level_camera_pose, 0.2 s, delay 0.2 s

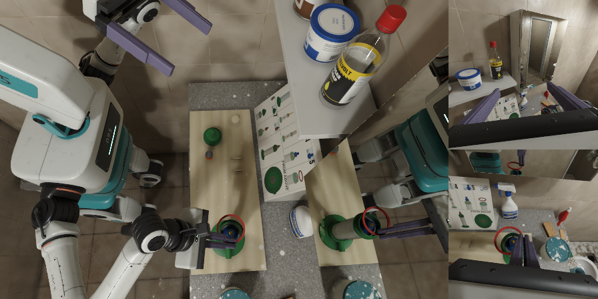R 40 750 35, 65 76 -4, -7 1 -100, 4. L -55 380 357, 82 32 -47, -43 -19 -88, 128. Base. Camera 1048, 3 93 37, 100 -3 0
R510688259565576496493501400004 L486595339582532453457481412128 B500500500

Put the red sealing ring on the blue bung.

R511688257565575494491500400000
